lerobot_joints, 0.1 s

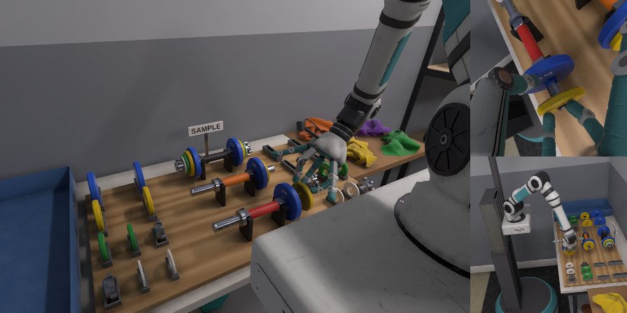R joints 37 43 112 37 57 22, 437 -124 135, 0 64 -77, 1 -77 -64, 49, tips 0 -32 146, 113 -36 129, 19 27 146, -19 27 147, -113 -36 129. Torso joints 777. Base. Camera -9 324 561, 76 -41 -50, -46 -89 1
{"j1.pos": 37.1, "j2.pos": 43.4, "j3.pos": 112.5, "j4.pos": 37.4, "j5.pos": 57.2, "j6.pos": 22.3, "grip.pos": 31, "thumb_x.pos": 0.0, "thumb_y.pos": -32.2, "thumb_z.pos": 146.5, "index_x.pos": 112.7, "index_y.pos": -36.5, "index_z.pos": 129.4, "middle_x.pos": 19.1, "middle_y.pos": 26.9, "middle_z.pos": 146.4, "ring_x.pos": -18.6, "ring_y.pos": 26.5, "ring_z.pos": 146.8, "little_x.pos": -112.8, "little_y.pos": -36.5, "little_z.pos": 129.2, "t1.pos": 777.0, "forward.pos": 0.0, "left.pos": 0.0, "turn_left.pos": 0.0}

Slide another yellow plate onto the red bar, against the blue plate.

{"j1.pos": 35.2, "j2.pos": 42.6, "j3.pos": 114.6, "j4.pos": 39.2, "j5.pos": 55.7, "j6.pos": 22.2, "grip.pos": 31, "thumb_x.pos": 0.0, "thumb_y.pos": -32.9, "thumb_z.pos": 146.3, "index_x.pos": 112.8, "index_y.pos": -36.4, "index_z.pos": 129.6, "middle_x.pos": 18.5, "middle_y.pos": 25.7, "middle_z.pos": 146.1, "ring_x.pos": -18.0, "ring_y.pos": 25.4, "ring_z.pos": 146.5, "little_x.pos": -112.2, "little_y.pos": -36.4, "little_z.pos": 129.5, "t1.pos": 776.9, "forward.pos": 0.0, "left.pos": -0.1, "turn_left.pos": 0.0}
